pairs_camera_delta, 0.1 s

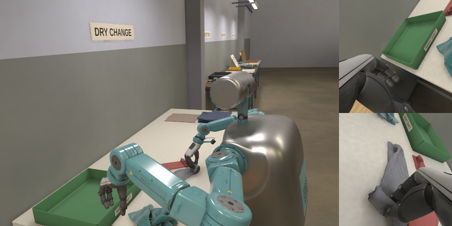R 136 307 1517, 13 95 30, -88 25 -41, 3, tips 16 32 126, 22 50 126, 8 50 126. L -164 286 803, 6 96 26, 73 14 -67, 50, tips 15 -15 125, 21 -79 125, 4 -79 125. Base. Camera 1539, -5 -96 -26

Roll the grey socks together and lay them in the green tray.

R: position x=-7 y=-3 z=-3 rotation rx=+4.3 ry=-0.7 rz=-7.7 grip=-3 thumb thumb_x=+3 thumb_y=+34 thumb_z=-15 index index_x=-3 index_y=-20 index_z=-10 middle middle_x=-4 middle_y=-11 middle_z=-6 | L: position x=+0 y=+0 z=+0 rotation rx=+0.0 ry=-0.1 rz=+0.0 grip=+1 index index_x=+0 index_y=+0 index_z=+0 middle middle_x=+0 middle_y=+0 middle_z=+0 | base forward=+0 left=+0 turn_left=+0.0
